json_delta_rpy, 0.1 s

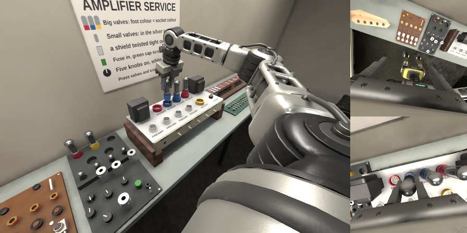R 513 -467 224, 25 -2 -97, -9 -100 0, 32. L 373 155 578, 0 0 -100, 0 -100 0, 110. Base. Head -48 38. Camera 98 -64 497, 53 -59 -61, -74 -67 0

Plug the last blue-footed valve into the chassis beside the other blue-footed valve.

{"right": {"position": {"x": 0.2, "y": 0.2, "z": -2.8}, "grip": 0.20}}
